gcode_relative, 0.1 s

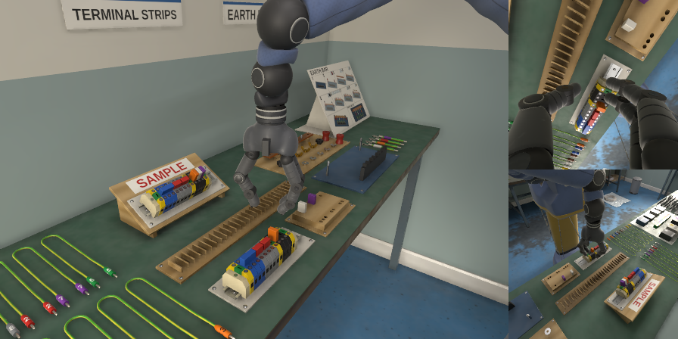R 612 -206 103, -1 0 -100, -89 -46 1, 42, tips 0 -33 177, 15 31 178, -15 32 178. Camera 203 309 473, 60 -68 -41, -75 -66 1

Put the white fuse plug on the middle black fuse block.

G91 G1 X-0.3 Y-23.3 Z-0.6 A0.0 B0.0 C0.0 S34.4
M100 (thumb) 0.0 4.6 -2.0
M100 (index) 0.0 -2.6 -1.0
